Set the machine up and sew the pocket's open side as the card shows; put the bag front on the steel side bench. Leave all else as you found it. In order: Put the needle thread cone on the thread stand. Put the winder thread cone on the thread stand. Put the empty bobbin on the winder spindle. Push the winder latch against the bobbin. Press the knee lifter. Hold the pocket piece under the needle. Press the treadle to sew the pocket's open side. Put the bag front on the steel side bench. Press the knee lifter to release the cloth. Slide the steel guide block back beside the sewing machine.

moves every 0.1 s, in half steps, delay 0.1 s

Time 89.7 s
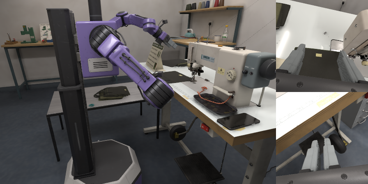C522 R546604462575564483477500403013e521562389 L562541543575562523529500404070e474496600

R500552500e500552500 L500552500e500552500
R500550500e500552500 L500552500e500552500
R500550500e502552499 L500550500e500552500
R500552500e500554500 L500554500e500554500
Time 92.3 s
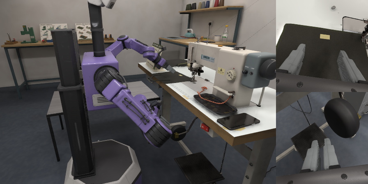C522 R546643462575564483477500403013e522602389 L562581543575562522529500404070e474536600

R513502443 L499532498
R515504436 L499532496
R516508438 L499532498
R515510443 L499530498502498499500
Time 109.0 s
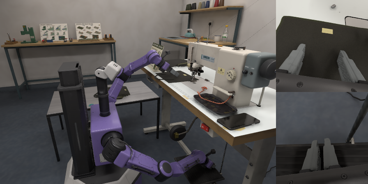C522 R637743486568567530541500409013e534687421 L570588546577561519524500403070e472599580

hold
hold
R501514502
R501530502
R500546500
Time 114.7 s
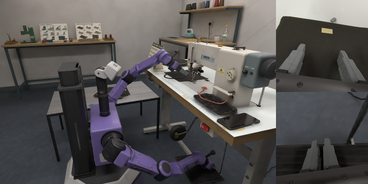C522 R638746486569566531541500409013e534688423 L587588551577561519524500403070e482600572

L516508503
L516508503
L516508503
L516508503
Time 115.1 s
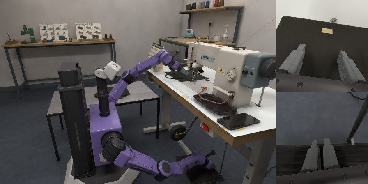C522 R638746486569566531541500409013e534688423 L589588552577561519524500403070e483601571

L518508503
L518508503
L518508503
L516508503
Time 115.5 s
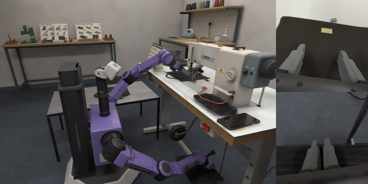C522 R638746486569566531541500409013e534688423 L590588552577561519524500403070e484601569

L516508505
L516508503
L518508503
L518508503
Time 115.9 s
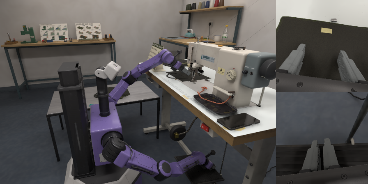C522 R638746486569566531541500409013e534688423 L592588553577561519524500403070e485601568

R496526499 L518508503
R496510499 L516508503
R497496499 L516508503
R497494499
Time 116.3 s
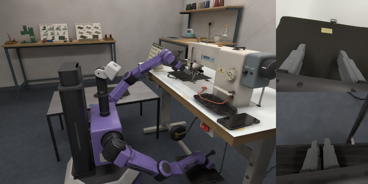C522 R637744486568566531541500409013e534688422 L594588553577561519524500403070e487601567

hold
hold
hold
hold
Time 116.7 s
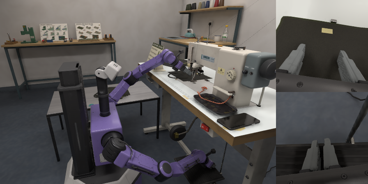C522 R637743486568567530541500409013e534687421 L594588553577561519524500403070e487602566

hold
R484492497
R468470492
R441444486500502500500
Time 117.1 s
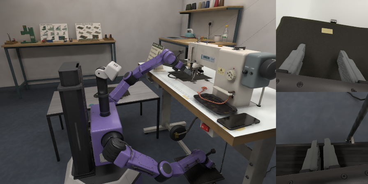C522 R635742486568567530541500409013e534688418 L595588553577561520524500403070e487601566

R419430478500506500500
R396444473500514500500e475504397
R380466468500520500500e468510407
R371490466500526500500e462516422
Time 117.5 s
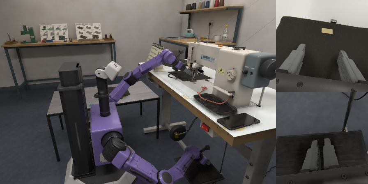C522 R621732482570567526535500406013e531688402 L595588553577561519524500403070e487602566

R369500465499530498500e464512434
R367504466499532498500e467510445
R366506464499532498500e471508455
R366506464500532500500e473506463
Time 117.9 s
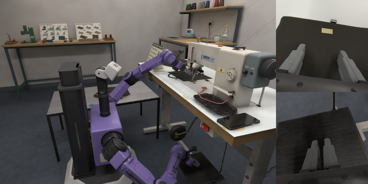C522 R602732477574566516522500402013e526689393 L595588553577561520524500403070e487602566

R366506464498532501500e477506469
R364506464498532501500e481506479
R364506464499532498500e485506486
R364506464499532498500e489508493
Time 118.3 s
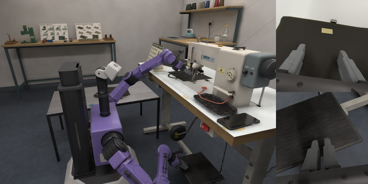C522 R577732470576565502503500400013e521691387 L595588553577561520524500403070e487602566

R364506464499532498500e494508500
R368504463500532500500e499510509
R373504466500530500500e505508515
R396504471498524501500e508506518
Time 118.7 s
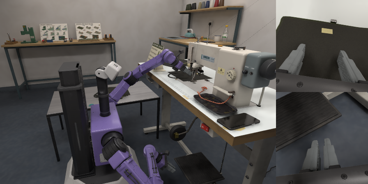C522 R558733465576565491488500401013e520691386 L595588553577561520524500403070e487602566

R422504479498518501500
R455504490
hold
R493502498
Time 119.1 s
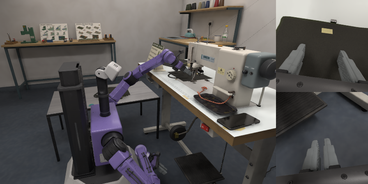C522 R546733462575564483478500402013e521692388 L595588553577561520524500403070e487602566

R497502499500502500500
hold
hold
hold
hold
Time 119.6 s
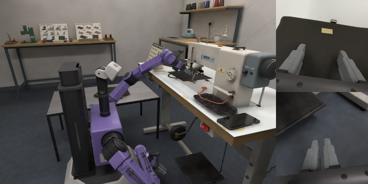C522 R546733461575564483478500403013e522692389 L595588553577561520524500403070e487602566

R500498500
R500494500e500494500 Le502500508
R500492500e500490500
R502488499e500486500
R500486500e500484500 L504510501e499490517
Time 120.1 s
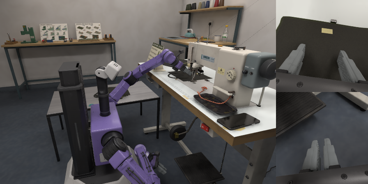C522 R546732461574564483478500403013e522691389 L595588553577561520524500403070e487601567

R500482500e500480500 Le497488518
R500478500e500478500 Le499486521
R500476500e500474500 Le499486521
R500472500e500472500 Le499484523
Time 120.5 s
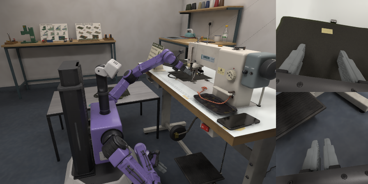C522 R546728461575564483478500403013e522687389 L595588553577561520524500403070e486599570

R500468500e500468500 Le498482526
R500466500e500464500 Le498480526
R500462500e500462500 Le498478526
R500460500e500458500 Le499476528
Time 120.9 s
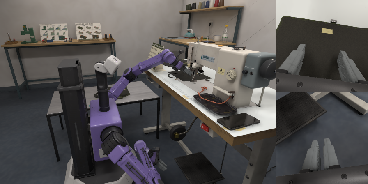C522 R546724461574564483478500403013e522683389 L595588553577561520524500403070e486596573

R500456500e500456500 Le499474528
R501454502e500454500 Le499472528
R500454500e500452500 Le498472526
R501452502e500450500 Le498472526
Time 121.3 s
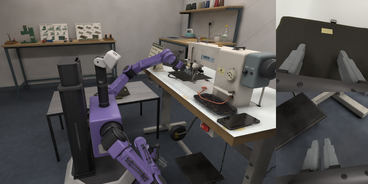C522 R546716461574564483478500403013e522676389 L595588553577561520524500403070e485591577

R500448500e500448500 Le498470526
R500446500e500446500 Le500470525
R500444500e500444500 Le499468523
R502444499e502444499 Le499468523
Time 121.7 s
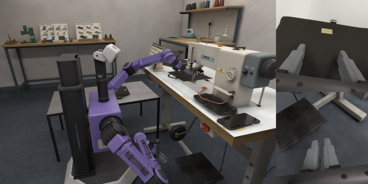C522 R545707461574564483478500403013e522666389 L595588553577561520524500403070e485585582

R502442499e503442501 Le499468521
R502440499e503442501 Le500470521
R500438500e503442501 Le500470521
R500440500e503442501 Le502470518
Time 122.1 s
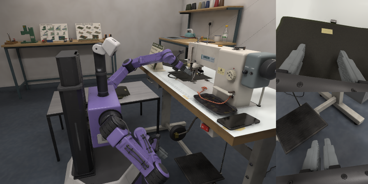C522 R546698461574564483478500403013e522659389 L595588553577561520524500403070e484580584

R500442500e503444501 Le501468516
R500446500e501446502 Le501470516
R500448500e500448500 Le501470516
R503448501e500446500 Le502470514
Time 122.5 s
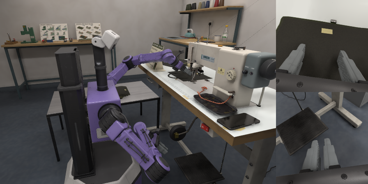C522 R545687461574564483478500403013e523647389 L595588553577561520524500403070e484574588

R503450501e500446500 Le502470514
R503448501e500446500 Le502468514
R500448500e500446500 Le502468512
R500446500e500446500 Le504470511
